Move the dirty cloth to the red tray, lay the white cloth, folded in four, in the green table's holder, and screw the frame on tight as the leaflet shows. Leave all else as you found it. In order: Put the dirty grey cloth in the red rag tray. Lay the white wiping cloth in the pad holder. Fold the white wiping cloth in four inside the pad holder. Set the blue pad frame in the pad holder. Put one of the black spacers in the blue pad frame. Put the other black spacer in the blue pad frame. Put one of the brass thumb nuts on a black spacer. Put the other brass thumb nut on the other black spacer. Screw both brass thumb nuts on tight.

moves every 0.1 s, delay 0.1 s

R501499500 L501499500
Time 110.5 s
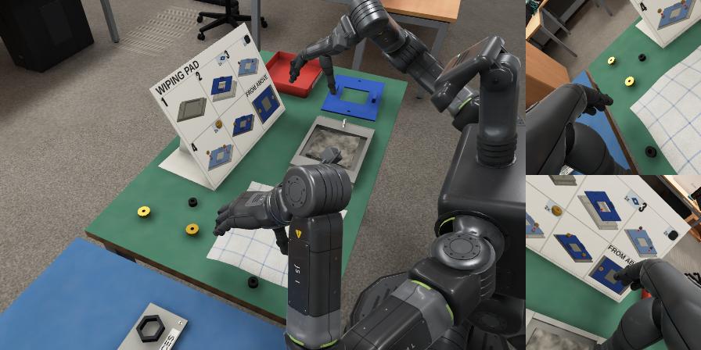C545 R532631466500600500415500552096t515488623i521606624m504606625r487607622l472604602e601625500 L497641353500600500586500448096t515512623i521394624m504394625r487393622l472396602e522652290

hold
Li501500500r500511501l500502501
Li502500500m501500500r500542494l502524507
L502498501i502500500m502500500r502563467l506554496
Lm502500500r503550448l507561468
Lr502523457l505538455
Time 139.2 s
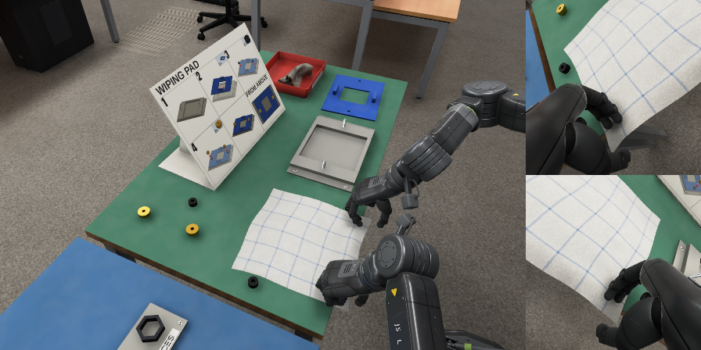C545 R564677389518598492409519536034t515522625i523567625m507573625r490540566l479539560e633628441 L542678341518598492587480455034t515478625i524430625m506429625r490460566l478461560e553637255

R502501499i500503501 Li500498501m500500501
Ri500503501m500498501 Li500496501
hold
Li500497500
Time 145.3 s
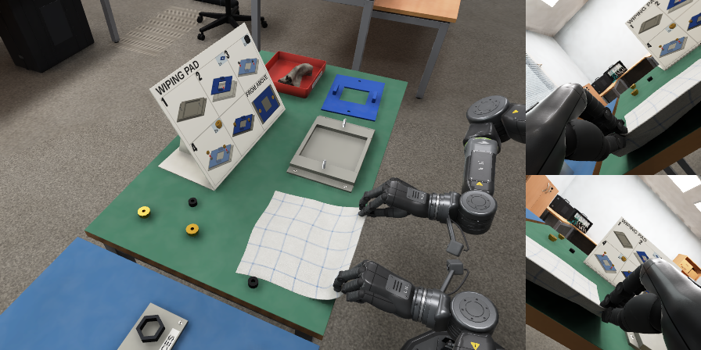C545 R559667390442577526428436527000t515542626i524550626m506552627r490542557l478542551e643639441 L538667343442577527567564463000t516460625i524451625m504452626r490458556l478459551e562647245

R484458506493504486500r500501499 L477458511493504487500e478465510
R483456507493504487500 L476456511493505487500e479463511
R483455507494504487500 L476455511493505487500e481464513
R487458505492508488500r500501500 L476457512492508488500e484464513
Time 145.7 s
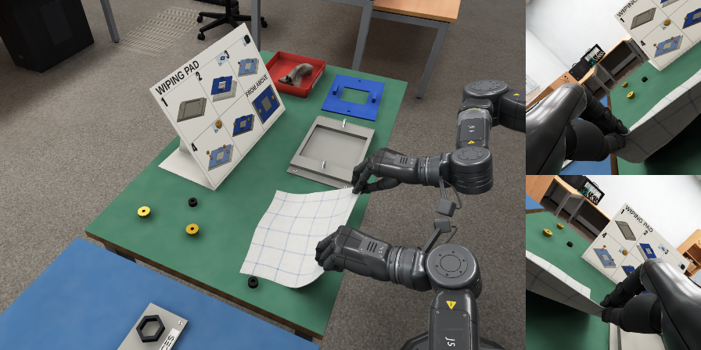C545 R553650393459589521419454537000t515542626i524550626m506552627r490542556l478542551e633627441 L529650348459589521576546454000t515460625i524451625m504452626r490457556l478458551e552632250

R494465501490514489500 L474462514490514489500
R498467499489517490500e470479483 L472463517490517490500
R497465498489518490500e471469483 L471461519490518490500
R495462498490519490500e474458484 L470460520489519490500
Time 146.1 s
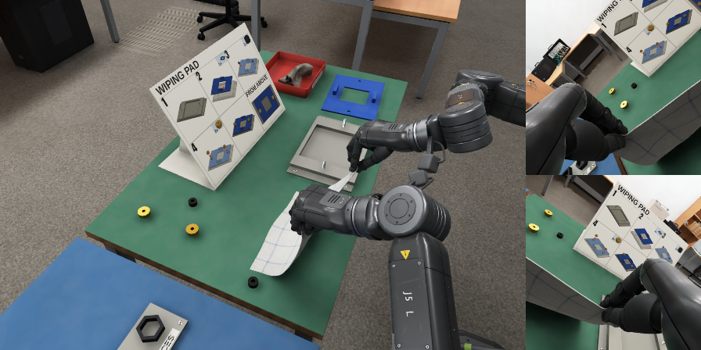C545 R549634394478597513421475556000t515542626i524550626m506552627r490543556l478542551e621617437 L518633354478597513572525435000t515460625i524451625m504451626r490457556l478458551e546617256

R493460498490518490500e479449484 L470460521489518490500
R493461497490516490500e486446486 L474463521491516491500
R495465498492514492500e491450486 L479469519492514492500
R495469498493513493500e495456486 L481474517492513493500
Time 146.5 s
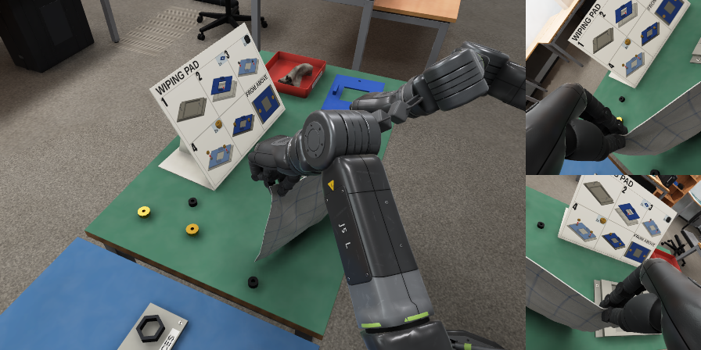C545 R547618392495600501437496578000t515542626i524550626m506552627r490543556l478542551e612597430 L506616363495600502555504416000t515459625i524451625m504451627r490457556l478458551e544601274

R495472498493511494500e496465486 L484477515493511495500
R496477498494509496500e497472487 L488481511495509496500
R498486498497506497500e498484491 L493489506497506498500
R500493499e499494496 L498495502
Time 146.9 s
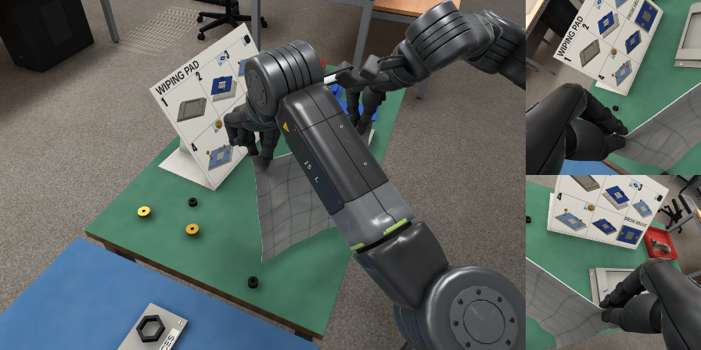C545 R545607391504600491451509587000t515542626i524550626m506551627r490543556l478542551e611581424 L499607369504600492539491408000t515459625i524451625m504451627r490457556l478458551e548588295

R501499499500500500500
L500499498
hold
hold
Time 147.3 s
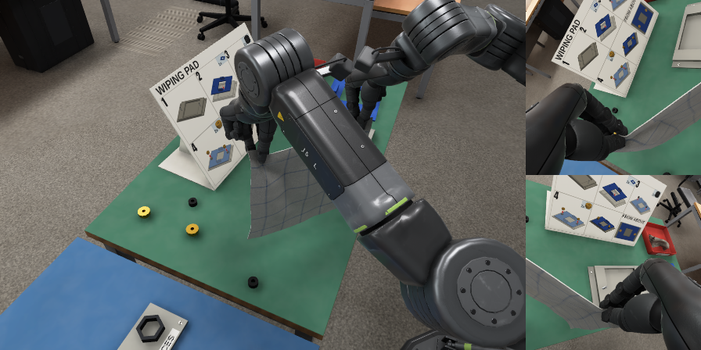C545 R544606391504599490453511588000t515542626i524550626m506551627r490543556l478542551e610579423 L498606370504599491537490408000t515459625i524451625m504451627r490457556l478458551e550586297

hold
hold
hold
hold
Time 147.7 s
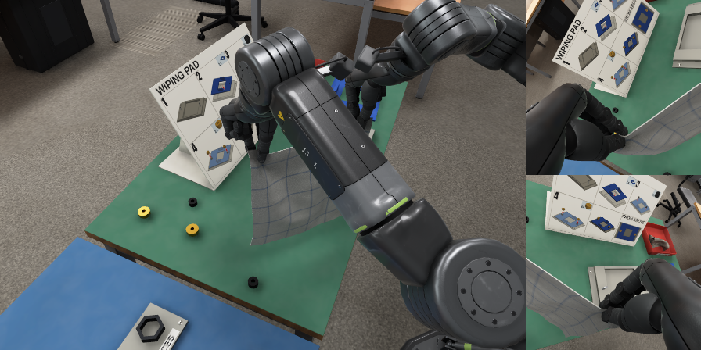C545 R544606391504599490453510588000t515542626i524550626m506551627r490543556l478542551e610580423 L498606370504599491537490408000t515459625i524451625m504451627r490457556l478458551e550586297

hold
hold
hold
hold
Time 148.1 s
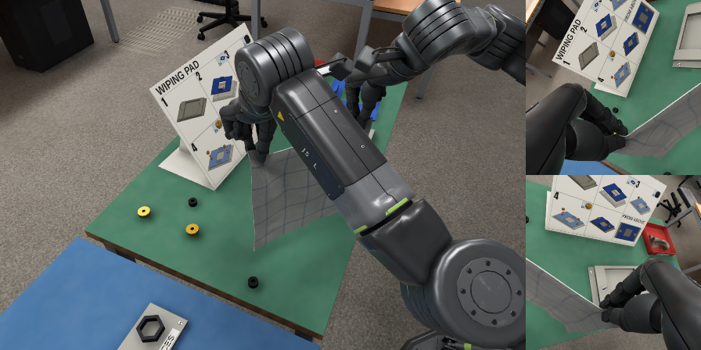C545 R544606391504599490453510588000t515542626i524550626m506551627r490543556l478542551e610580423 L498606370504599491537490408000t515459625i524451625m504451627r490457556l478458551e550586297

hold
B502501495
L501499499 B505502486
B510504475
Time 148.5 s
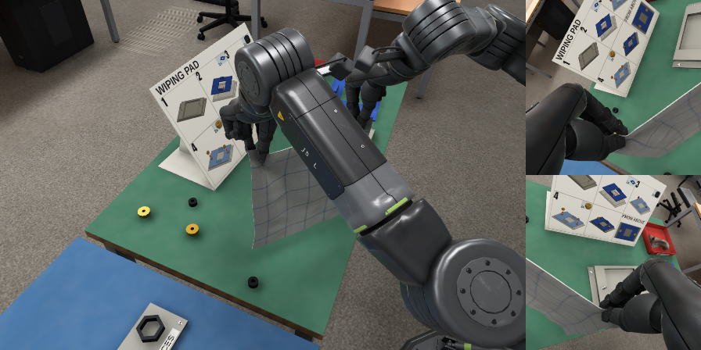C545 R545606391504599491453510588000t515542626i524550626m506551627r490543556l478542551e611580424 L498606370504599491537490408000t515459625i524451625m504451627r490457556l478458551e549586298

B514505465
B518506455
B521508446
B525509437
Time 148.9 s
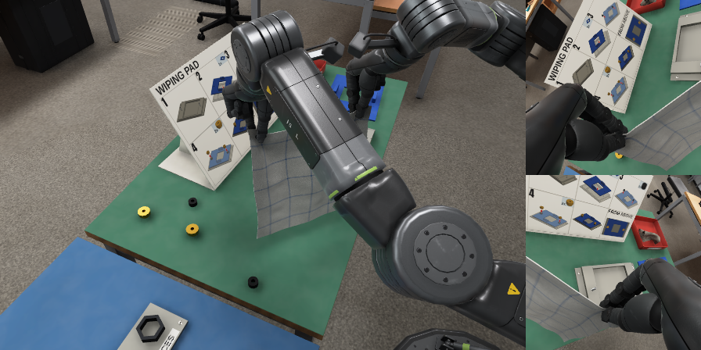C545 R546606403503599490462510592000t515542626i524550626m506551627r490543556l478542551e615580428 L498606386503599490528490404000t515459625i524451625m504451627r490457556l478458551e542586310

B527509431
B529509426
B531510423
B532511421
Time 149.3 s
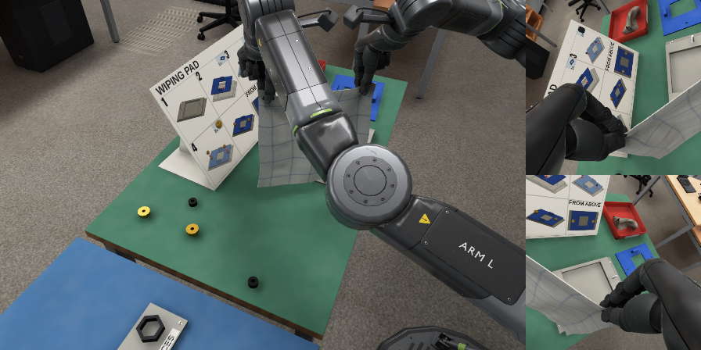C545 R554606425501599490482510598000t516542626i524550626m506551627r490543556l478542551e626580436 L503606418501599490508490401000t515459625i524451625m504451627r490457556l478458551e531586334

B532511421
B531510421
L501498498500500500500 B530509423
L502499499 B528509428
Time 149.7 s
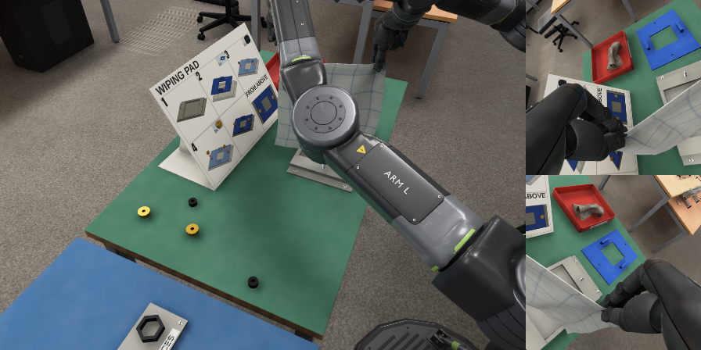C545 R567606449499599490505510599000t516542626i524550626m506551626r490543556l478542551e641580442 L517606454499599490484490402000t515459625i524451625m504451627r490457556l478458551e524586366

B527509433
B524508439
B520507448
B517506458
